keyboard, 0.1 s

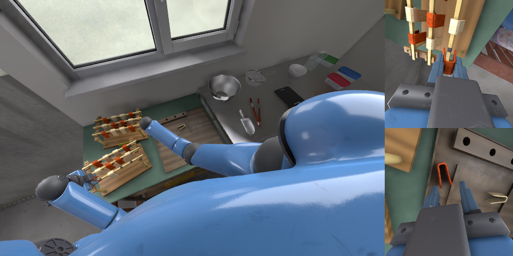R -247 800 440, 0 95 31, 63 -24 74, 43. L -487 673 96, -16 96 23, 54 28 -80, 23. Base. Camera 878, 0 86 51, 100 0 0

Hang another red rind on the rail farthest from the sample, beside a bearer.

L> a1 f4 w2 k1 l1 x3
